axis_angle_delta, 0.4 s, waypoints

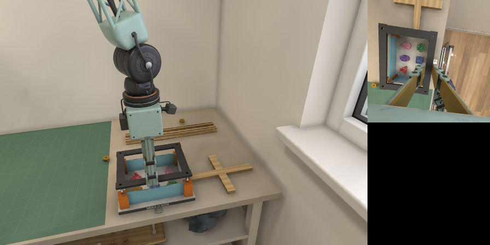R 614 -127 919, 0 0 -100, -59 -81 0, 23. Base. Camera 263 -578 1404, 65 58 -48, 66 -75 -3

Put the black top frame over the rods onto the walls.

position: 0.0 0.0 -2.5; rotation: 0.99 -0.12 -0.03 0.3; gripper: 0.0
base: 0.0 0.0 0.0
